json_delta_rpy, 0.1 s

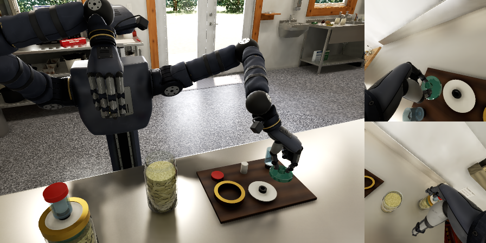R 441 17 335, 0 0 -100, 100 0 0, 96, tips 15 -12 123, 21 106 124, 4 106 125, -13 107 122, -28 104 102. L 524 479 86, 0 0 -100, -67 -74 0, 8, tips 15 -30 124, 16 -61 126, 7 -45 63, -10 -42 56, -22 -41 51. Camera 997 28 568, -85 23 -48, 27 96 -2

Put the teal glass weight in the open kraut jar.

{"left": {"position": {"x": -1.7, "y": -18.7, "z": 14.2}, "rotation": {"roll": 0.0, "pitch": -0.2, "yaw": -1.4}, "grip": 0.00}}
